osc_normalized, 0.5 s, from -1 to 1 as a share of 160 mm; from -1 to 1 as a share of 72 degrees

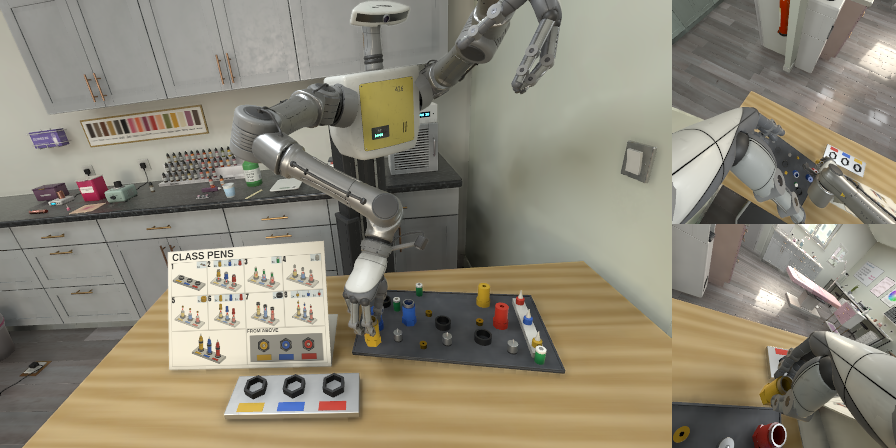R 616 -430 105, 0 -1 -100, 43 -90 0, 22, tips 15 29 134, 26 66 135, 7 68 135, -11 47 60. L 693 -204 585, -42 -54 -73, -79 -17 59, 104, tips 9 10 133, 25 -112 135, 6 -113 135, -11 -113 131. Base. Camera 1109 -708 593, -83 38 -40, 46 88 -12

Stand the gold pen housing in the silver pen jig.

[-0.117, -0.725, 0.014, -0.002, 0.000, -0.087, 0.87, 0.005, 0.006, 0.004, 0.000, 0.000, 0.000, 0.000, 0.000, 0.000, 0.000, 0.000, 0.000, 0.000, 0.000, 0.000, 0.000, 0.000, 0.000, -1.00, 0.000, 0.000, 0.000, 0.000, 0.000, 0.000, 0.000, 0.000, 0.000, 0.000, 0.000, 0.000, 0.000, 0.000, 0.000]
